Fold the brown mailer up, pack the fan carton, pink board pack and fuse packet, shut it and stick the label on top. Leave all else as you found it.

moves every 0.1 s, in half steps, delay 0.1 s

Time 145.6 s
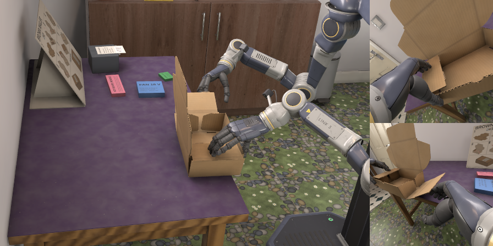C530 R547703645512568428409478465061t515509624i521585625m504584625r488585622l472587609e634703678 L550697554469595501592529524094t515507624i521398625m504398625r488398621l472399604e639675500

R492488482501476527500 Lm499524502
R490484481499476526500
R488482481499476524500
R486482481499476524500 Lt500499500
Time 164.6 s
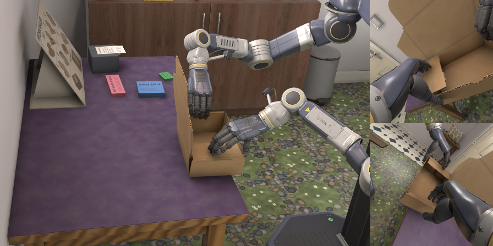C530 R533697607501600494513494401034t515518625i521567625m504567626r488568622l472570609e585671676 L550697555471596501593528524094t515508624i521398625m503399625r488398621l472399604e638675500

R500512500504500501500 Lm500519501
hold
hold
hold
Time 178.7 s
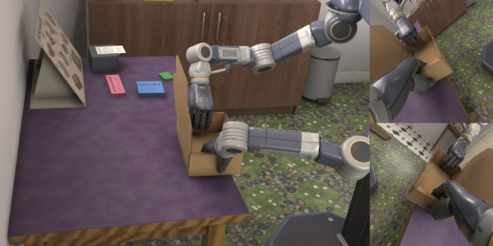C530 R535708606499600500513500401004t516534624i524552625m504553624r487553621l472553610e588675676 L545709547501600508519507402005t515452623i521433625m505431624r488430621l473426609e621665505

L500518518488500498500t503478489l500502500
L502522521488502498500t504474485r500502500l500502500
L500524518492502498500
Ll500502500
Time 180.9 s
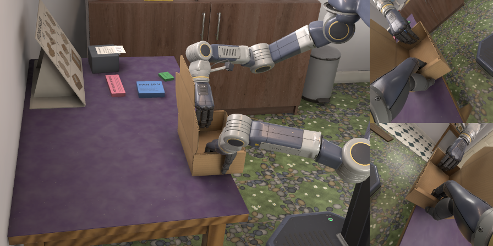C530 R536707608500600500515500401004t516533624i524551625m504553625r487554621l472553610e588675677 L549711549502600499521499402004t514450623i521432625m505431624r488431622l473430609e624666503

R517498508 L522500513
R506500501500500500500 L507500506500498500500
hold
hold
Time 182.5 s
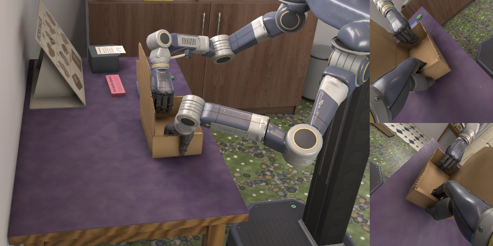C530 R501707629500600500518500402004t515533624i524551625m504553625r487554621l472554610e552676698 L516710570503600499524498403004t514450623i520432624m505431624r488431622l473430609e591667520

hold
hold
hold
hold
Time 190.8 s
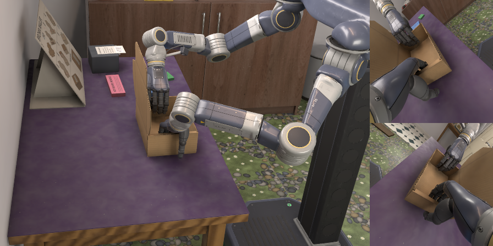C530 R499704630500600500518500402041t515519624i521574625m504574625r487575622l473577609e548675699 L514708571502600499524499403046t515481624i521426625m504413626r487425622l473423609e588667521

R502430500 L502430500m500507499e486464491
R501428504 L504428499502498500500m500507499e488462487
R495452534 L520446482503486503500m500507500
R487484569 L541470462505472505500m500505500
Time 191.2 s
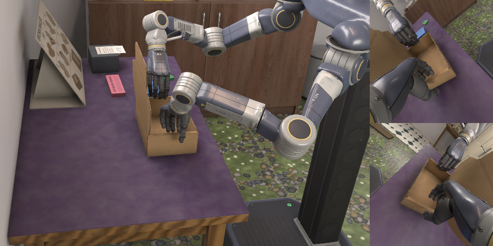C530 R499689630500600500518500402041t515519624i521574625m504574625r487575622l473577609e544669699 L514693571502600499525499403042t515481624i521426625m504421625r487425622l473423609e586660519

R485500587e514494540 L551482452507466506500
R485502589e514492540 L551484452507464508500
R483502588500502500500e513492535 L549484451505464507500
R483502588 L549484451507464506500
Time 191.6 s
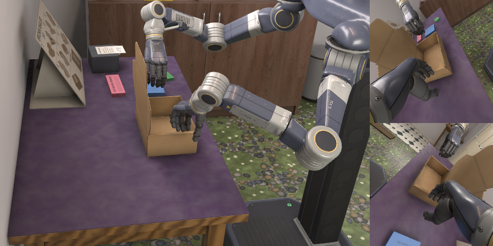C530 R495688647500600500518500402041t515519624i521574625m504574625r487575622l473577609e547668707 L524688562496600503547505412040t515481624i521426625m504425625r487425622l473423609e603665512

R483504590 L549486451507464506500
R483502588 L552486450505464507500
R483502586 L551484452505466507500
R484502584 L551484452507466506500e579520513
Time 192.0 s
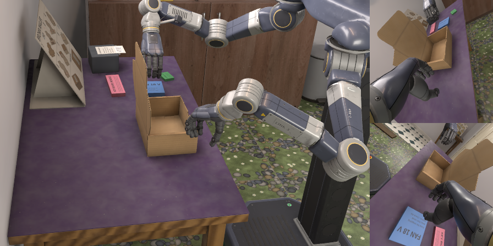C530 R491688666500600500518500402041t515519624i521574625m504574625r487575622l473577609e549666714 L534685551490599506569511428040t515481624i521426625m504425625r487425622l473423609e622671511

R490500555 L549486451507464506500e576520518
L549486451507464508500e570522525
R502498500 L551484452505464507500
L551484452505464505500
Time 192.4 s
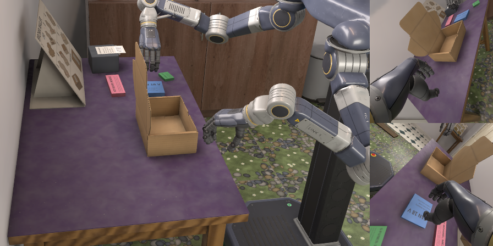C530 R489689678500600500518500402041t515519624i521574625m504574625r487575622l473577609e550664717 L544682540482598507585519450040t515481624i521426625m504425625r487425622l473423609e639677516

L551484452507466506500
L549486455507468508500e530538549
L531492472503478505500e508532537
L510496490e497512512
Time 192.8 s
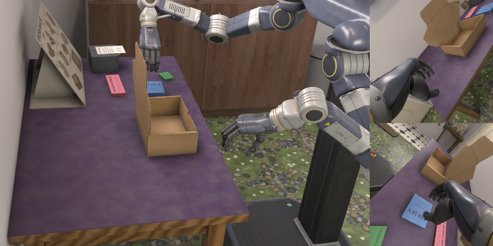C530 R489688678500600500518500402041t515519624i521574625m504574625r487575622l473577609e550664717 L555678530475597506593526475040t515481624i521426625m504425625r487425622l473423609e651684525

Le496498499
L502500500
hold
hold
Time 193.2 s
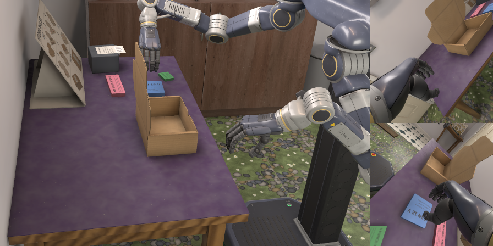C530 R489689678500600500518500402041t515519624i521574625m504574625r487575622l473577609e550663717 L556678528474597506594526478040t515481624i521426625m504425625r487425622l473423609e651685527

hold
R502498502 L502498500
hold
hold
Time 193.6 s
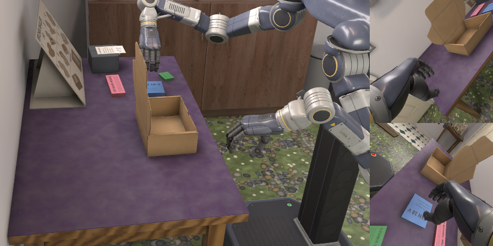C530 R489688678500600500518500402041t515519624i521574625m504574625r487575622l473577609e550663717 L556678528475597506594526478040t515481624i521426625m504425625r487425622l473423609e651685527

L504498501
hold
hold
R502506500t500492500i500508500m500508500r500508500l500506500
R502512500t500484500i500516500m500517500r500517500l500514500
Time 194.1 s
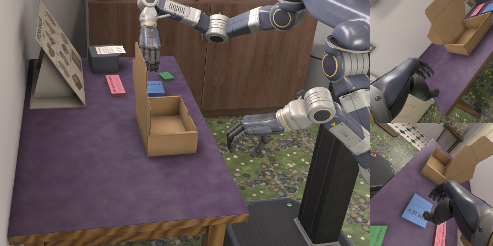C530 R489688678500600500518500402041t515519624i521574625m504574625r487575622l473577609e550663717 L556678528475597506594526478040t515481624i521426625m504425625r487425622l473423609e651685527

R502514500t500478501i500521500m500520501r500521500l500519497
R502512500t500479499i500525498m500524499r501520499l499521492
R502514500t500477494i500525493m500526494r500523494l499522487
R502514500t498482493i500517492m500518494r500517495
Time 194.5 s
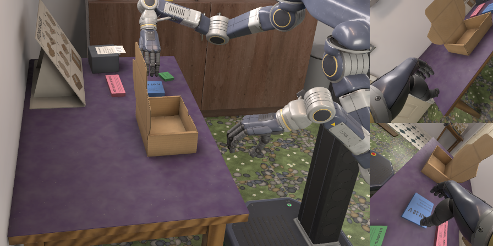C530 R489691678500600500518500402087t515496625i521599625m504598626r487597622l473597606e551665717 L556678528475597506594526478040t515481624i521426625m504425625r487425622l473423609e651685527

R502514500500502500500t498487494i500509494m500511495r500513495
R502512500t500494497l500505496
R502512500
R502514500i500501500
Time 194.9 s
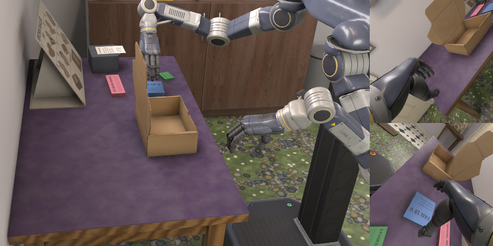C530 R489694678500600500517500401096t514478618i521616617m504617619r487617616l472612597e551666716 L556678528475597506594526478040t515481624i521426625m504425625r487425622l473423609e651685527

R502514500
R502514500
R502512500e502500502
R502514498e502500502
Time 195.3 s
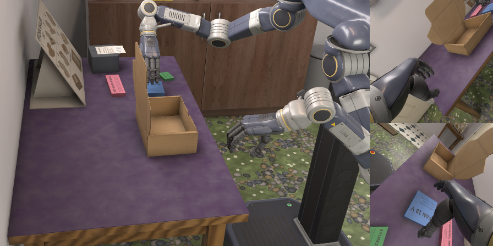C530 R489698678500600500517500401096t515477617i521617617m504618619r488617615l472614595e552668716 L556678528475597506594526478040t515481624i521426625m504425625r487425622l473423609e651685527

R502516500
R502522500
R502530500
R502538498
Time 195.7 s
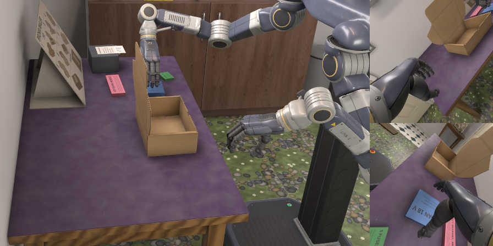C530 R489702678500600500517500401096t515477617i521617617m504618619r488617615l472614595e553669716 L556678528475597506594526478040t515481624i521426625m504425625r487425622l473423609e651685527

R502544500
R502544500
R502528500
hold
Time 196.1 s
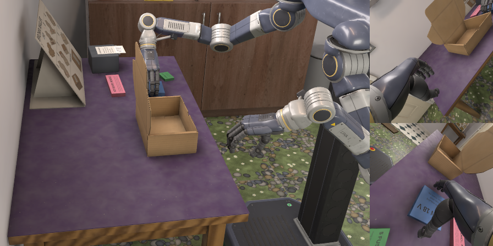C530 R489711678500600500517500401096t515477617i521617617m504618619r488617615l472614595e554672715 L556678528475597506594526478040t515481624i521426625m504425625r487425622l473423609e651685527

hold
hold
Rt501506503i500495503m500494503r500495503l500495504
hold
Rt500504502i500495503m500495503r500495503l500495503
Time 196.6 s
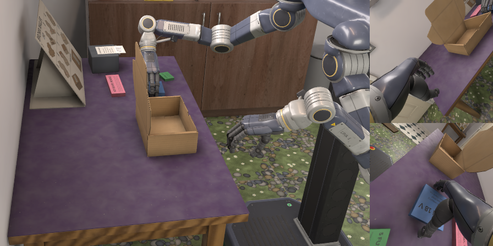C530 R489712678500600500517500401096t515478618i521616618m504616620r488616616l472613596e555673715 L556678528475597506594526478040t515481624i521426625m504425625r487425622l473423609e651685527

Ri500495503m500496503r500496503l500492505
Ri500496503m500496503r500496503l500493505
Rt500503502i500495503m500495503r500495502l499495503
Rt500504502i500494502m500494501r500494501l499496502
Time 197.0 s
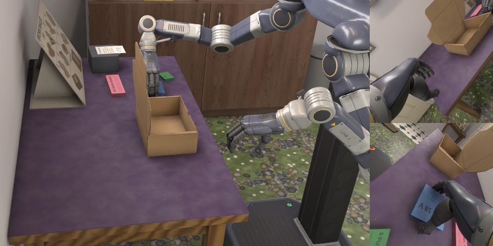C530 R489712678500600500517500401096t515482620i521610622m504609624r488610620l473601604e555673715 L556678528475597506594526478040t515481624i521426625m504425625r487425622l473423609e651685527

Rt500505502i500493502m500494500r500494501l500498501
Rt500505502i500496501m500495500r500494500l500498501
Ri500495501m500494501r500495500
Rt500501501i500493501m500494501r500495500l500498501
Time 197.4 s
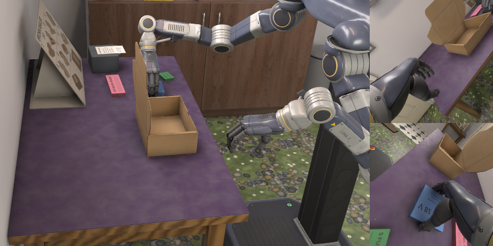C530 R489712678500600500517500401096t515487623i521603625m504602625r488602622l472598605e555673715 L556678528475597506594526478040t515481624i521426625m504425625r487425622l473423609e651685527

Rt501500500i500498501m500501500r500499500l500498501
Rt500509503i500498501m500500499r500499500
Rt500519505i500494502m500498500r500499500
Rt500524505i500489502m500494500r500497501
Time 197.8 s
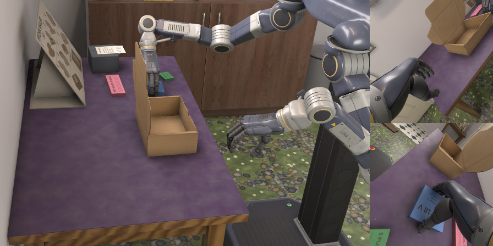C530 R489712678500600500517500401096t515486622i521601626m504600625r488599621l472596606e554672715 L556678528475597506594526478040t515481624i521426625m504425625r487425622l473423609e651685527

hold
Rt501522504i500486501m500492500l500498501
hold
Rt500521504i500488502
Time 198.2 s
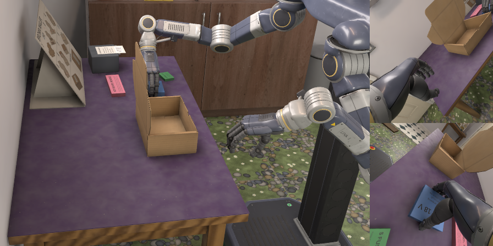C530 R489712678500600500517500401094t515490624i521598625m504599625r488599622l472595607e554672715 L556678528475597506594526478040t515481624i521426625m504425625r487425622l473423609e651685527

Ri500490502
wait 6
R502490500
R502470500
R502450500
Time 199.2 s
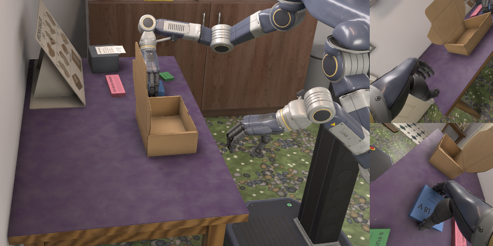C530 R489711678500600500517500401095t515489624i521599625m504599625r488599622l472594607e554672715 L556678528475597506594526478040t515481624i521426625m504425625r487425622l473423609e651685527

R502438500
R502432500e485470511
R500424500
R502418500
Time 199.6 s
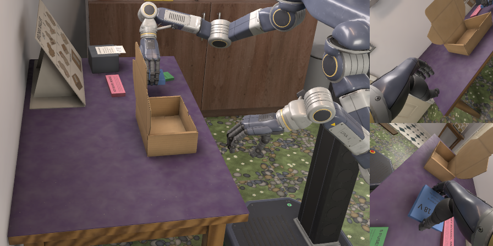C530 R489697678500600500517500401095t515490624i521599625m504599625r488599622l472594607e553668716 L556678528475597506594526478040t515481624i521426625m504425625r487425622l473423609e651685527

R502416498
R502436500
R502468500
hold
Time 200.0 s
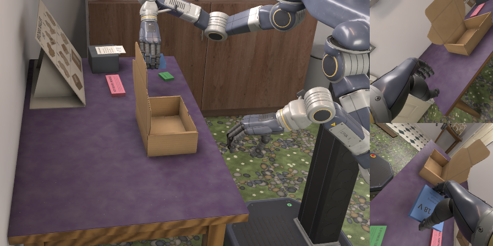C530 R489682678500600500517500401095t515489624i521599625m504599625r488599622l472594607e549661717 L556678528475597506594526478040t515481624i521426625m504425625r487425622l473423609e651685527

hold
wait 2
R511500457
R521500414e494518478
R526500397500498500500t499521504e490516471
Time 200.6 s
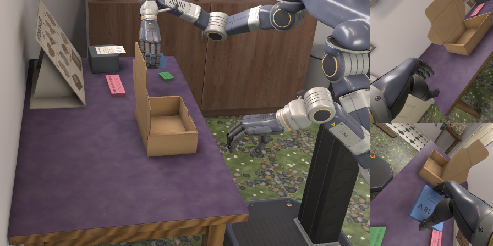C530 R489682675500600500517500401095t515489624i521599625m504599625r488599622l472594607e549662716 L556677529475597506594526478040t515481624i521426625m504425625r487425622l473423609e651685527

R526500399e489516467
R526500399e486514462
R526500399e484510460
R524500399498498500500e483506457
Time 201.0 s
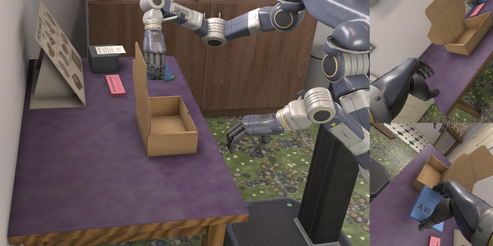C530 R495683652500600500517500402095t515489624i521599625m504599625r488599622l472594607e546665709 L556678528475597506594526478040t515481624i521426625m504425625r487425622l473423609e651685527

R523500401e483504455
R523500401e483502453
R525500401e482498449
R525500401500498502500e483496447
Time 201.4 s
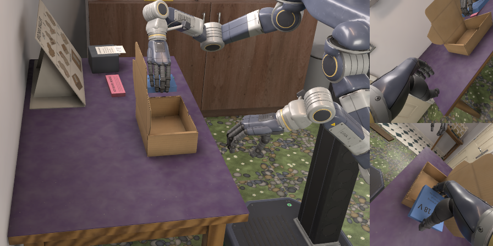C530 R499683630500600500518500402095t515489624i521599625m504599625r488599622l472594607e542666700 L556678528475597506594526478040t515481624i521426625m504425625r487425622l473423609e651685527

R525500405e483494445
R522510415e488498450
R517524430
R511544457
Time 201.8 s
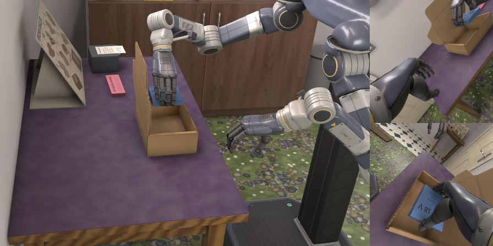C530 R504684609500600500519500402095t515489624i521599625m504599625r488599622l472594607e539665688 L556678528475597506594526478040t515481624i521426625m504425625r487425622l473423609e651685527

R507560479
R504570493
R502570500
R502562502
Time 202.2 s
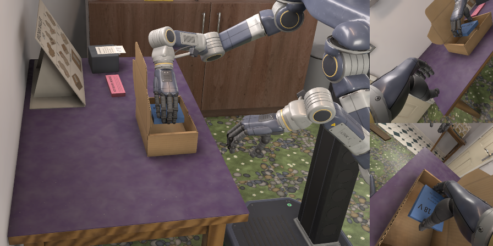C530 R506697602500600500519500402095t515489624i521599625m504599625r488599622l472594607e542671685 L556678528475597506594526478040t515481624i521426625m504425625r487425622l473423609e651685527

R502550502
R502542502
R502534502e505508503
R502518502t499520504i499489502m501492501r501498500
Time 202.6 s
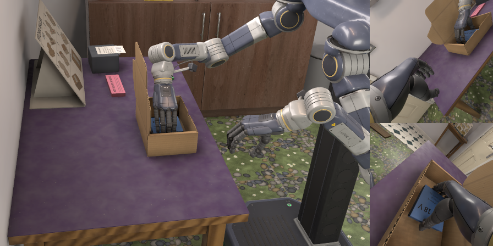C530 R506709602500600500519500402095t515489624i521599625m504599625r488599622l472594607e545676685 L556678528475597506594526478040t515481624i521426625m504425625r487425622l473423609e651685527

hold
hold
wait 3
R501500504
hold
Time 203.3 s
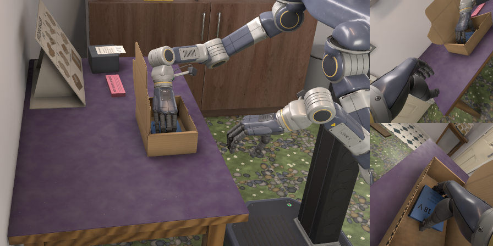C530 R506711602500600500519500402095t515489623i521599625m504599625r488600622l472594607e545676685 L556678528475597506594526478040t515481624i521426625m504425625r487425622l473423609e651685527

R502500502
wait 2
Rt500510502i500494501m500496500r500498500
Rt500501500i500500501m500500501r500501500
Rt500499500i500502500m500502500r500502500l500501499
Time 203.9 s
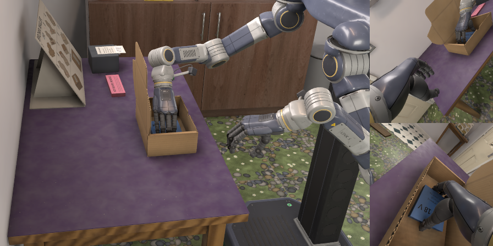C530 R506711603500600500519500402096t515489623i521599625m504599625r488600621l472594607e545676685 L556678528475597506594526478040t515481624i521426625m504425625r487425622l473423609e651685527

Rt500498500i500502500m500503500r500503500l500503499
Rt500497499i500501500m500504500r500504500l500504498
Rt500494496i500508496m500509497r500510498l499509496
Rt500491494i500511494m500510496r500510497l499515491
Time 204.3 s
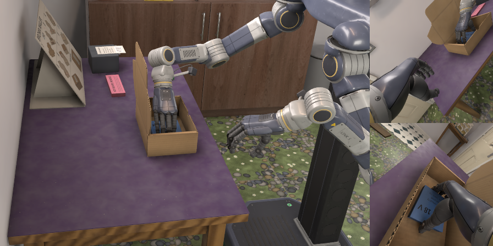C530 R506711603500600500519500402096t514485622i521603625m504604626r488604622l473595607e545676685 L556678528475597506594526478040t515481624i521426625m504425625r487425622l473423609e651685527

Rt500496497i500512494
Rt503501500
Ri500505497
Rt502502501i500503498r499500500l499502499
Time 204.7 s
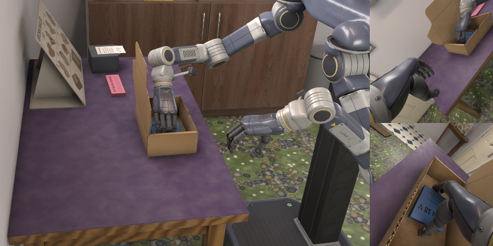C530 R506711603500600500519500402096t516481619i521612622m504612622r488613619l473607601e545676685 L556678528475597506594526478040t515481624i521426625m504425625r487425622l473423609e651685527

hold
Rl499503498
Rt498500500
R502482502
